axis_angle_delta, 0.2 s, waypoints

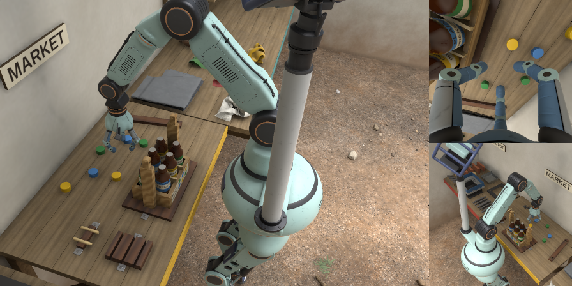R 479 17 149, -1 1 -100, 100 -7 -1, 52, tips 0 -34 147, 30 17 147, -30 17 147. Base. Camera -21 805 1041, 15 -71 -69, -96 -28 8

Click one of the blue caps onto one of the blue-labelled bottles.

position: 3.9 1.9 -3.4; rotation: 0.15 -0.65 0.74 0.9; gripper: 5.3; thumb: 0.0 0.0 0.0; index: 0.0 0.0 0.0; middle: 0.0 0.0 0.0
base: 0.0 0.1 0.0
